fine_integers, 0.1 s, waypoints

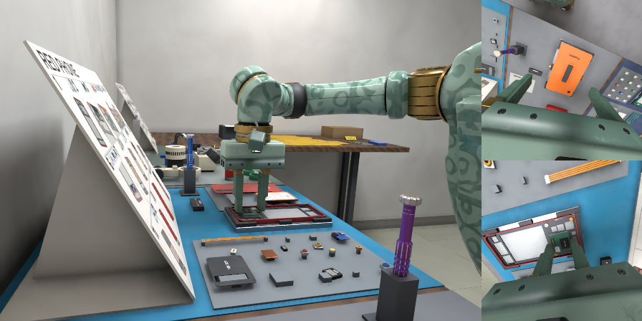R 535 -284 27, -1 0 -100, 99 -15 -1, 33. L 535 224 234, 0 0 -100, 0 100 0, 110. Base. Camera 807 268 221, -40 -90 -18, -91 40 5
53518,-28376,2707,-23843,-20424,120,3338,53531,22431,23396,14,-31398,-3,11000,0,0,0

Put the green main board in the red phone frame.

53518,-28376,2507,-23843,-20432,110,3072,53545,22420,23415,14,-31406,-2,11000,13,74,2
